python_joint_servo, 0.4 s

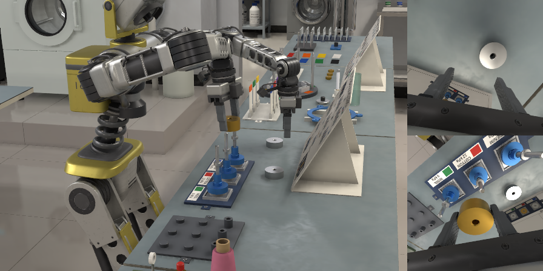R joints 112 19 -100 118 -80 82 -65, 339 -24 1011, 13 -5 -99, 31 95 0, 56. L joints 82 63 -93 99 -95 81 -131, 441 323 887, -1 0 -100, -21 98 0, 76. Torso joints 413. Base. Camera 768 -1701 1567, -27 91 -32, 96 28 -2
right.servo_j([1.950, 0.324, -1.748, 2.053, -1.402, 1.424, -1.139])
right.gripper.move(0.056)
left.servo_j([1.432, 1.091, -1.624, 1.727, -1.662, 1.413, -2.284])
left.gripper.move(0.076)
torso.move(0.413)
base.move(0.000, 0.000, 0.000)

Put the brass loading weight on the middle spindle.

right.servo_j([1.936, 0.217, -1.748, 2.045, -1.414, 1.397, -1.040])
right.gripper.move(0.044)
left.servo_j([1.432, 1.092, -1.624, 1.729, -1.662, 1.412, -2.284])
